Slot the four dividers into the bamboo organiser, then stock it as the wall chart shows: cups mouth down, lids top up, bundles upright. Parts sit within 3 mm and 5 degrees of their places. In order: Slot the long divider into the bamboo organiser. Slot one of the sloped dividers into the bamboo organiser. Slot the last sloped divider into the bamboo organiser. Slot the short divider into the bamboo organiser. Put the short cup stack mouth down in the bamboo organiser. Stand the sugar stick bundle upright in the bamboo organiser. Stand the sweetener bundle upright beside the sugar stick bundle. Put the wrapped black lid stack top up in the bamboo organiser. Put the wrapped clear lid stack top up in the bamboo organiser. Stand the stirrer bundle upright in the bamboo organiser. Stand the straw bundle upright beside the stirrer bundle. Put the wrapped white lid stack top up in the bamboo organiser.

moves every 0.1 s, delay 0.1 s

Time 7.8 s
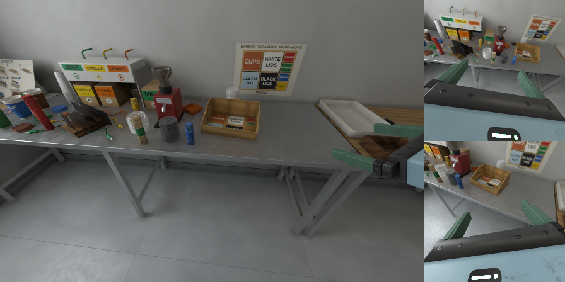C538 R577555317473540588589475539110e643565221 L397506289510536593598511485110e353552226 E501538

hold
R500497500e499501502 L500497499
R500489499501500500500e497501504 L500489498501500500500e500491500
R500479499e496497505 L500481498e500483499
R500473499e495490506 L500474498501500500500e500476497
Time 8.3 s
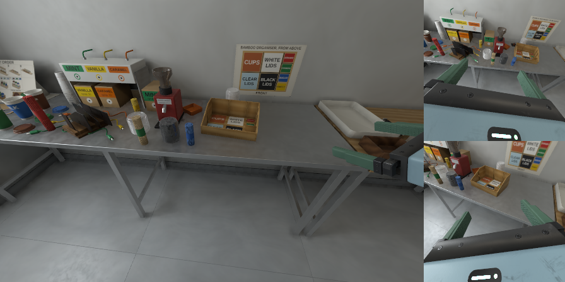C538 R577554317473539588589474538110e643567223 L397505289510535593598511485110e353553227 E501538

R501469499501500500500e495485505 L500470498e500471494
R500473499e495486503 L500474498e500474494
R500478499e495487502 L500478498500500500500e500478495
R500481500e495488501 L500481500e500481496
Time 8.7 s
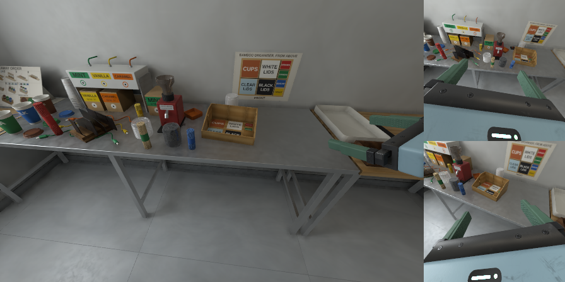C538 R577553323473538588589474538110e641574231 L397505294510534593598511485110e353553230 E501538

R500484501e494489500 L500483501e501482495
R501485501e493490499 L501485502e501483495
R501494502498500500500e492494497 L501492504499500500500e502488497
R500503502e493500499 L500501505498500500500
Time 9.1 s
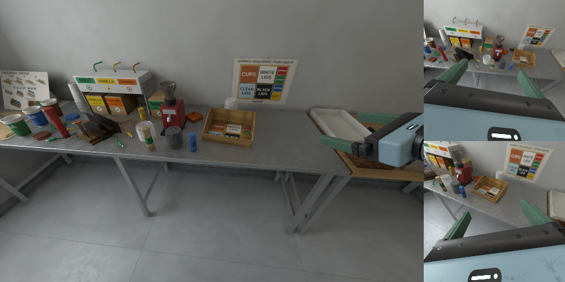C538 R577556331473539588589474538110e639579239 L398508302510534593598511485110e353555236 E501538

R500504502 L500503504
hold
R500496499
hold
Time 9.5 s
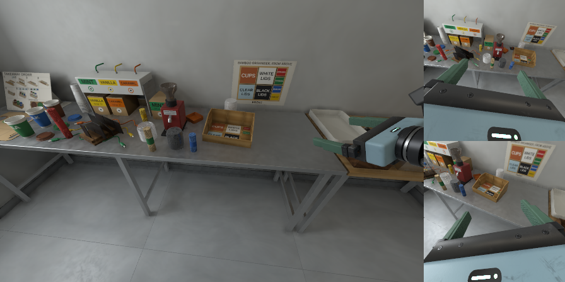C538 R577560333473540588589475539110e637582240 L398511305510536593598510485110e354556237 E501538

L500501499500500500500
L503509500498500500500
L507520502496501500500
L511531503494501500500
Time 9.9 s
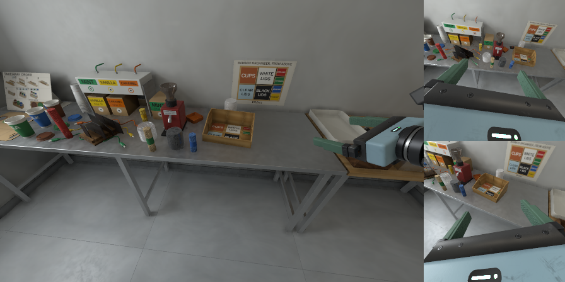C538 R577560333473540588589474539110e637581240 L399514305510538592598510485110e354557238 E501538

L514539505492501500500
L516544508490502500500
L517546511489502500500
L517546514489502500500
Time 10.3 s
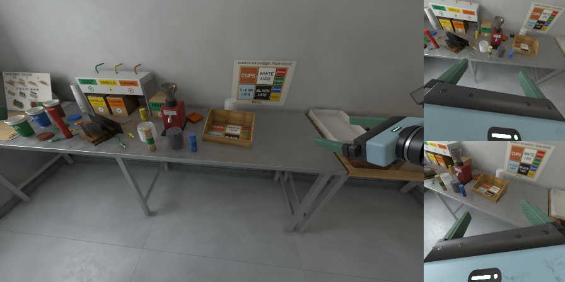C538 R577560333473540588589474539110e637581240 L405531309513549586598508481110e355565241 E501538

L518545516489502500500
L518544519490501500500
L517539521491501501500
L513530520493502501500
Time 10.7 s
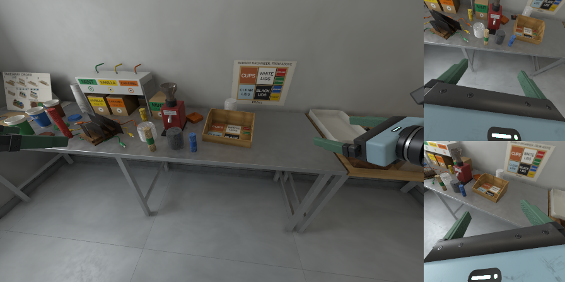C538 R577560333473540588589474539110e637581240 L413551317514562577597505478110e356567241 E501538

L509522517495501500500e498482502
L508519515496501500500e504502515
L509519518496501500500e510519528
L512525526494501500500
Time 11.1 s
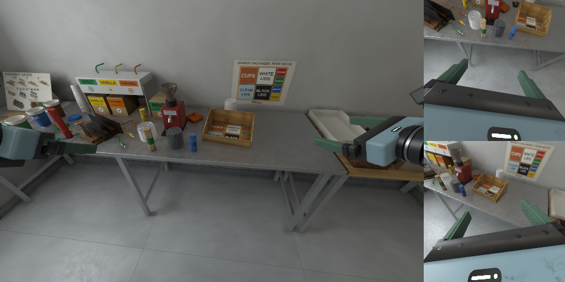C538 R577560333473540588589474539110e637582240 L417561324515568571597504476110e355561243 E501538

L514530533492501501500
L515530536492501501500
L515528536493501501500
L513525534494501501500
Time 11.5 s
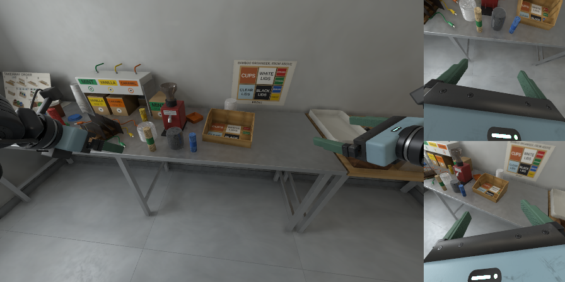C538 R577560333473540588589474539110e637581240 L423574338515577563597502474110e364573260 E501538

L511521530494501500500
L508516523496501500500
L505510515497500500500
L502505508
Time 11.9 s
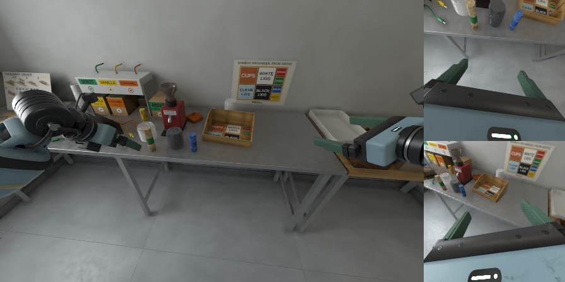C538 R577560333473540588589474539110e637581240 L427583350515581556596501473110e373579271 E501538

hold
hold
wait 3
B500501500
B501503500
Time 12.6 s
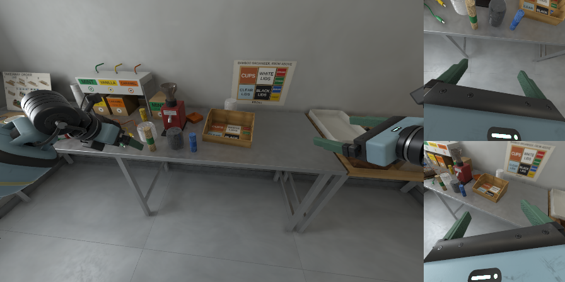C538 R577560333473540588589474539110e637581240 L428583352515582556596500473110e374579273 E501538

B502504500
B503506500
B504508499
B504510499
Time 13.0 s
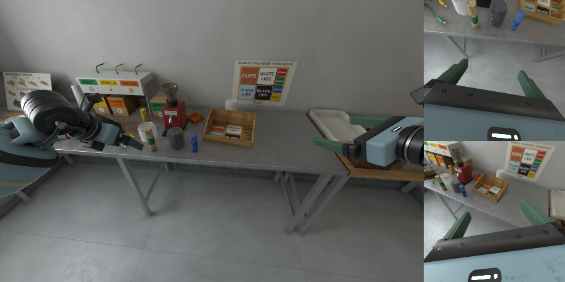C538 R577560333473540588589474539110e637581240 L427583352515582556596500473110e374579273 E501538

B505511499
B505512500
B506514500
B507516499
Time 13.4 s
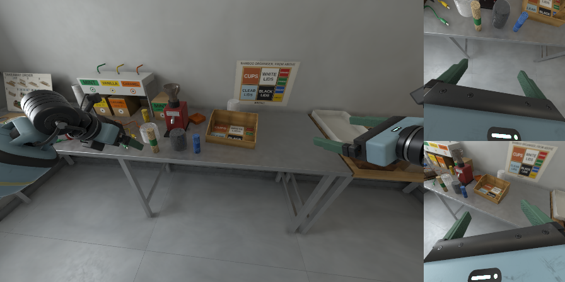C538 R577560333473540588589474539110e637581240 L427583352515582556596500473110e374579273 E501538

B508517499
B508519499
B509520499
L500500500 B510521499
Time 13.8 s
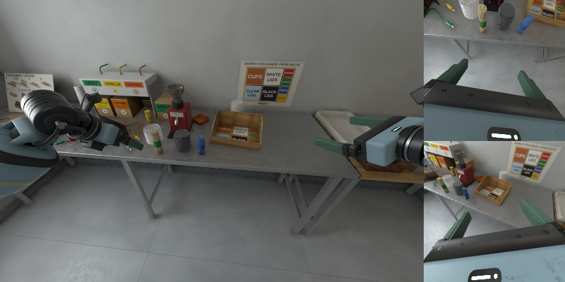C538 R577560333473540588589474539110e637581240 L427583352515582556596500473110e374579273 E501538

B510523499
B510525498
B511526498
B512527499
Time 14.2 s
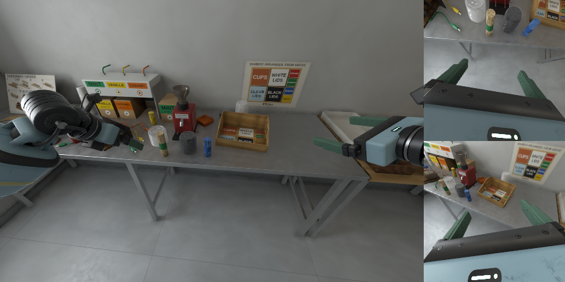C538 R577560333473540588589474539110e637581240 L427583352515582556596500473110e374579273 E501538

B513528499
B513529498
B513530498
B514532498
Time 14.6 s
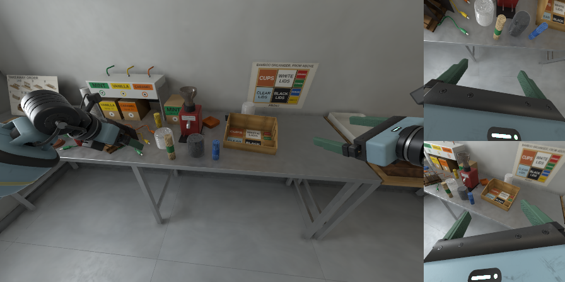C538 R577560333473540588589474539110e637581240 L428583352515582556596500473110e374579273 E501538

B515533498
B515534498
B515535499
B515535499
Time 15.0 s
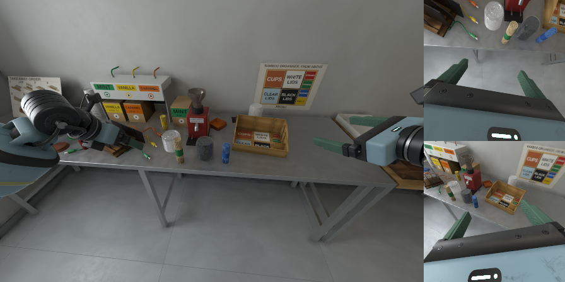C538 R577560333473540588589474539110e637581240 L428583352515582556596500473110e374579273 E501538

B516536498
B516537498
B517538498
B517538498
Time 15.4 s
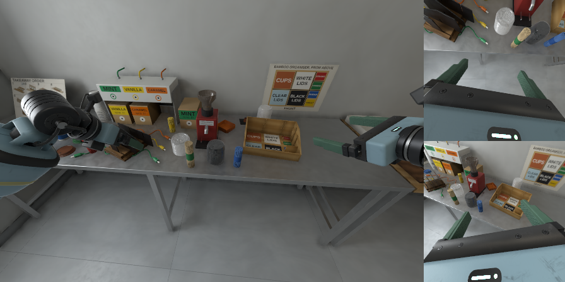C538 R577560333473540588589474539110e637581240 L427583352515582556596500473110e374579273 E501538

B517539498
B517539498
B518540497
B518540497
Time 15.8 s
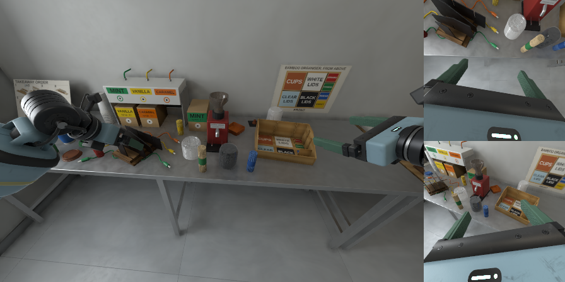C538 R577560333473540588589474539110e637581240 L428583352515582556596500473110e374579273 E501538

B518541498
B518541498
B518541498
B518541498
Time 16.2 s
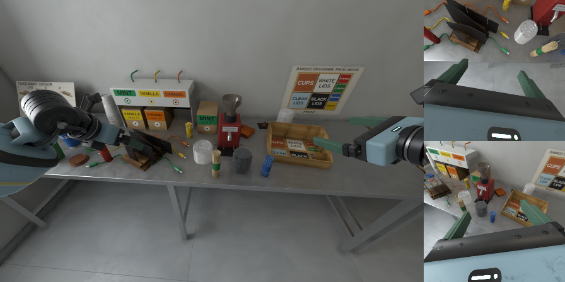C538 R577560333473540588589474539110e637581240 L428583352515582556596500473110e374579273 E501538

B518541498
B518541498
B518541498
B518541498
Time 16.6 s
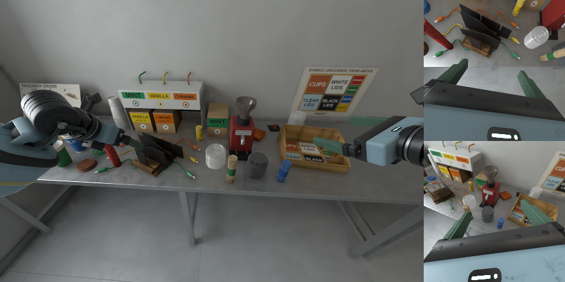C538 R577560333473540588589474539110e637581240 L428583352515582556596500473110e374579273 E501538

B518540498
B518540498
B518540497
B517539497
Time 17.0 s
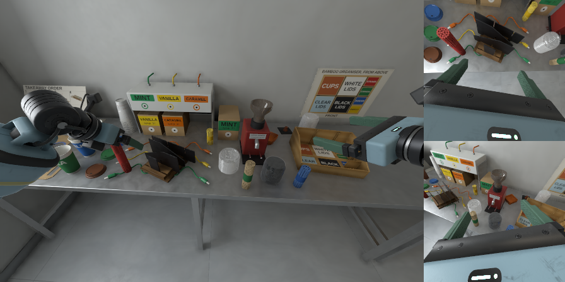C538 R577560333473540588589474539110e637581240 L428583352515582556596500473110e374579273 E501538

B517539498
B517538498
B516538498
B516537498
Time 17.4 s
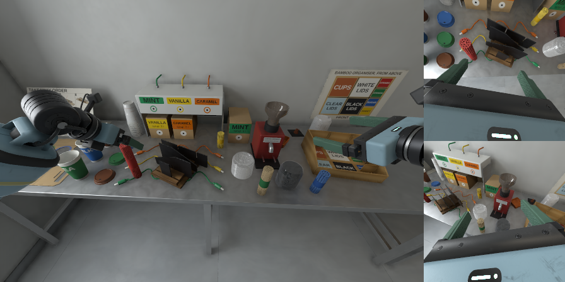C538 R577560333473540588589474539110e637581240 L428583352515582556596500473110e374579273 E501538

B516536498
B516535498
B515535498
B515534499
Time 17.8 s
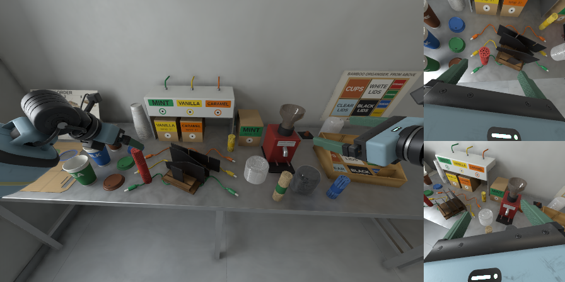C538 R577560333473540588589474539110e637581240 L428583352515582556596500473110e374579273 E501538

B514532499
B514531498
B513530498
B513530498
